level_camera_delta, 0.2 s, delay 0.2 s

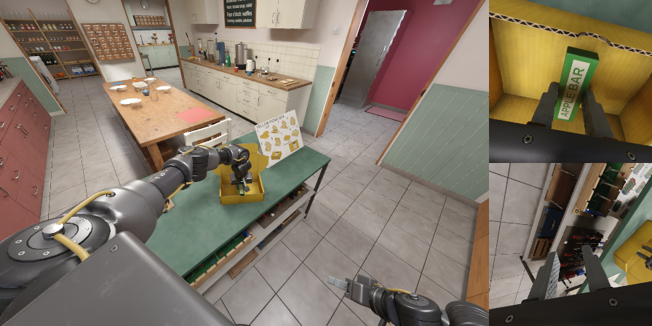R 299 647 171, -38 76 52, -86 -50 11, 31. L -20 714 649, -3 96 27, -99 0 -11, 31. Base. Head 32 40. Camera 767, 0 64 77, 100 0 0

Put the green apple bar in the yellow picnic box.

R500500500 L500534502501500500515 B500500500 E499500
